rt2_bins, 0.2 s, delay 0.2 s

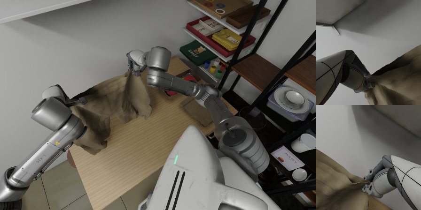R 650 -204 522, 29 10 -95, 96 1 29, 0, tips 17 40 135, 28 51 135, 8 54 137, -11 51 131. L 647 108 522, 29 -10 -95, -96 -1 -30, 0, tips 17 -39 135, 19 -55 135, 8 -52 136, -12 -51 132. Base. Camera 114 52 1087, 44 -35 -83, -60 -80 2

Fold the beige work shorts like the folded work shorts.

0 128 127 128 128 128 128 254 128 128 128 128 128 128 128 128 128 128 128 128 128 129 128 128 128 128 255 128 128 128 128 128 128 128 128 128 128 128 128 128 128 128
